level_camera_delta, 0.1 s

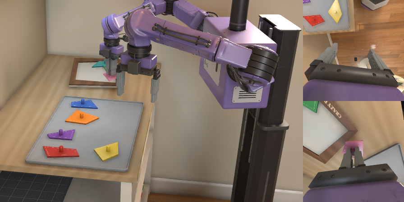R -133 795 1989, 0 100 -1, 87 -1 -50, 12. L -11 593 1319, 0 100 0, 94 0 -34, 94. Camera 1685, 2 42 91, 100 -5 0

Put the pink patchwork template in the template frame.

R471501578501460500495 L500500500
